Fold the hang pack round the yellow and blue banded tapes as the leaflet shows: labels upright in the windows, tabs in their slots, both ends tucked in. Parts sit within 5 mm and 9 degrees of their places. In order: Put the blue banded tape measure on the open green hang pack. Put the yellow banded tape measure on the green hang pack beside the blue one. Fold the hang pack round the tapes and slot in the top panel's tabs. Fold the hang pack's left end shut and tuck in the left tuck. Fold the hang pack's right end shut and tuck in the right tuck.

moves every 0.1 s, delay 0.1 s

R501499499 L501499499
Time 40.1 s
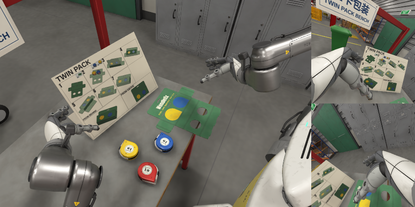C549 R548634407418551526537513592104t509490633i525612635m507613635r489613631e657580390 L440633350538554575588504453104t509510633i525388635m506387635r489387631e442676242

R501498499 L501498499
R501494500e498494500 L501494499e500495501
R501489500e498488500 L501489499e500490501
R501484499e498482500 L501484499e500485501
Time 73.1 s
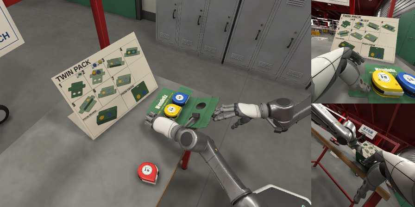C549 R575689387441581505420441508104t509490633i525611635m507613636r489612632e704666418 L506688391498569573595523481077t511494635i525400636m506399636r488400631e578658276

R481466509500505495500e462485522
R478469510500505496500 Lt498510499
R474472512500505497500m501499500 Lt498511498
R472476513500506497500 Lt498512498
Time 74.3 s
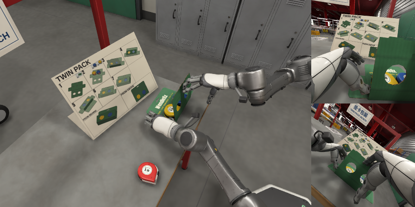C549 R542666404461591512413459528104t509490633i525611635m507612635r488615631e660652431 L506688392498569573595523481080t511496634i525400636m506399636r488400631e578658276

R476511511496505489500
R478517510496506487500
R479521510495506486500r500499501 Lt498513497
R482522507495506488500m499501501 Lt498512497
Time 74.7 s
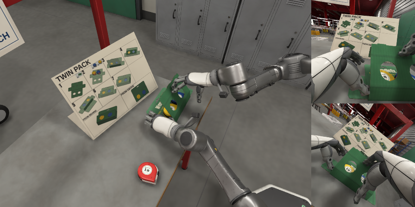C549 R532672409478597509410476537104t509490633i525611635m507612635r488614630e647647429 L506688392498569573595523481081t511497634i525400636m506399636r488400631e578658276

R487520505496507490500 Lt498511497
R494512503
R499503501499501499500 Lt498511498
R501500499 Lt498512498
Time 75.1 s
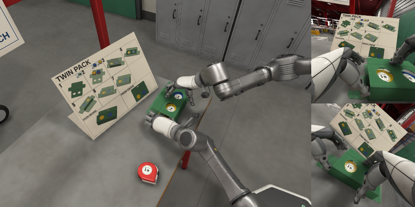C549 R527680412493600504411492546104t509490633i525611635m506613636r488613631e637645424 L506688392498568573596523481082t511498632i525400636m506399636r488400631e578658276

R501500499500500500500
R500500500 L501503498
R497501502500500499500 L499499496500498502500
R495503503499499498500 L496493494500497502500
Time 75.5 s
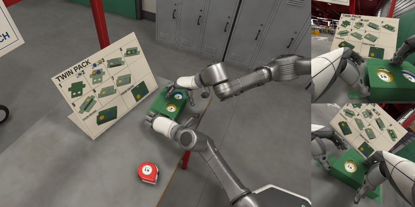C549 R527680411493600504411492546104t509490633i525611635m506613636r488613631e637645424 L506688392498568573595523481082t511498632i525400636m506399636r488400631e578658276

R494505503498499497500 L490487493502498501500t499509498
R495506502498500497500 L485482494505500500500t500502499
R497507501498501496500 L484480496507502499500t501492503
R499508500498501495500 L486480499508502499500t501490503
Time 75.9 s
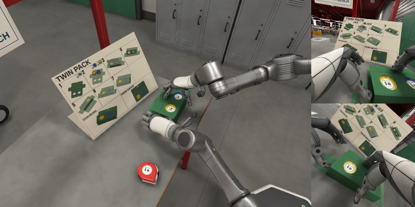C549 R524683413497600502411496545104t509490633i525611635m506613636r488613631e635643423 L501683390496566575596524484093t509509630i525400636m506399636r488400631e577658275

R502508500498501495500m501500499e492495498 L494481505508502499500t501491503
R503510499497501495500 L503485511508502499500
R504512499497500494500m501499500 L507492515
R505512498497500493500 L507498514
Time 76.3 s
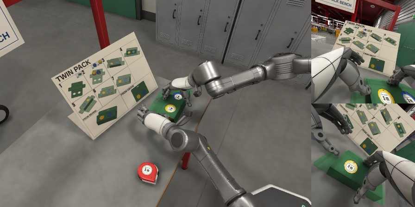C549 R524685413502600499411502546104t509490633i525612635m506614634r488613631e632642422 L498675392500557582596524484083t510499634i525400636m506399636r488400631e575655276

Rm500498501 L505500508
Rm500497502
Rm500496502
R504505498i500496501m500495502
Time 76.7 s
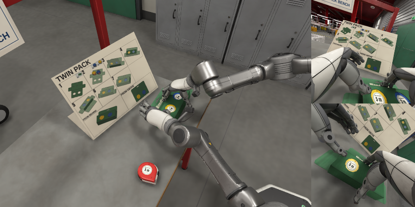C549 R524687413506600497412506546104t509489633i525615634m507616634r488614631e631641422 L500675396500556583596524484083t511499634i525400636m506399636r488400631e577656279

hold
Rm499495501
L501499500
Ri499499500
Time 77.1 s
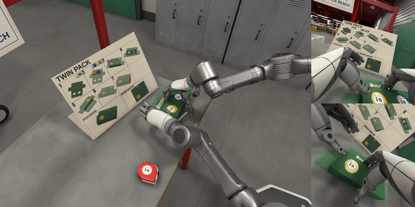C549 R525687413506600497412507546104t509489633i525611635m507613636r488613631e631642422 L500675396500556583596524484083t511499634i525400636m506399636r488400631e577656279

hold
Ri500501500
hold
Rm500499500
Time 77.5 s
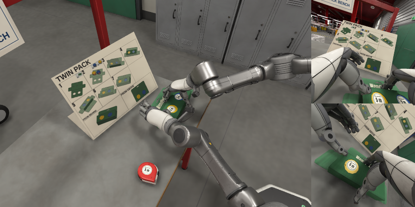C549 R525687412507600497412507546104t509490633i524611635m506612636r488613631e631642422 L500675396500556583596524484083t511499634i525400636m506399636r488400631e577656279

Rt500503501i500501500m501500500r500496500 L503500501
R502502499t501507501r500493500 L505501503
R501502500t502510501r500490500 L505502503
R500501500t501509500m500499500r500501500 L502502501
